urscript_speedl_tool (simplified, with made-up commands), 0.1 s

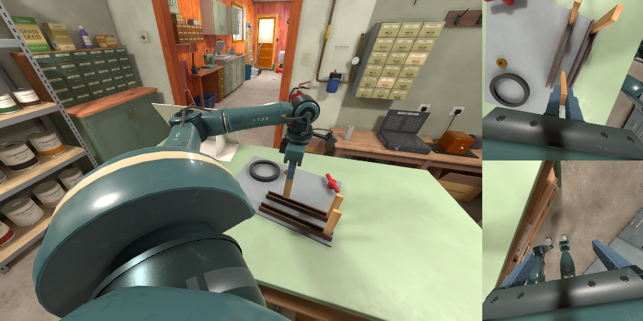R 390 309 -80, 0 100 0, 46 0 -89, 110. L 159 358 431, 0 100 0, -38 0 -92, 11. Base. Head 63 35. Camera 1388, 0 58 81, 100 0 0

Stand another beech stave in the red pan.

right: speedl(in_tool([0.000, 0.000, 0.000, 0.00, 0.00, 0.00]), a=5)
right: rq_move(0)
left: speedl(in_tool([-0.269, 0.014, -0.012, 0.02, 0.03, -0.58]), a=5)
left: rq_move(255)
set_base([0.000, 0.000, 0.00])
set_head([0.00, 0.00])
